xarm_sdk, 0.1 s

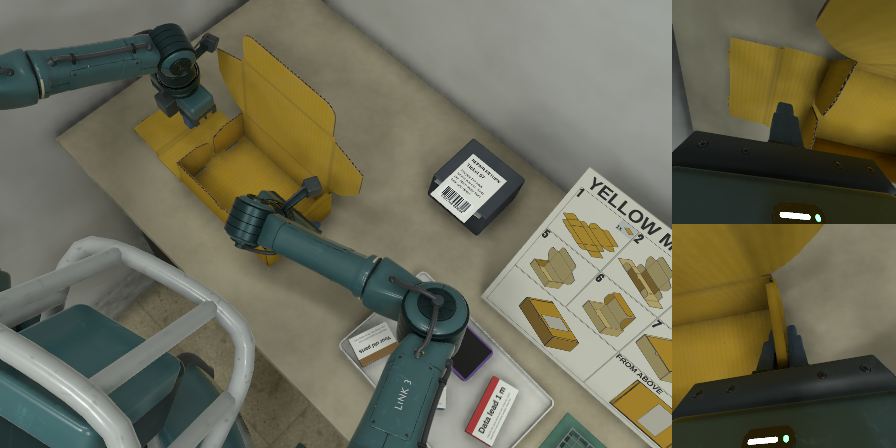R 487 34 25, 51 -19 -84, -28 -96 5, 12. L 550 306 69, 5 6 -100, -30 -95 -7, 0. Base. Camera 63 -200 1072, 39 17 -91, 46 -89 3
right.set_servo_cartesian([487.3, 34.1, 25.3, 176.8, -32.9, -14.2])
right.set_gripper_position(93)
left.set_servo_cartesian([550.3, 306.4, 69.5, -175.9, -1.6, -17.5])
left.set_gripper_position(0)
base.move(0.0, 0.0, 0.0)

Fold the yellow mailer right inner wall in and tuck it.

right.set_servo_cartesian([490.0, 33.0, 9.3, 175.1, -34.4, -13.9])
right.set_gripper_position(90)
left.set_servo_cartesian([549.8, 306.7, 56.5, -175.5, 0.3, -17.5])
left.set_gripper_position(3)
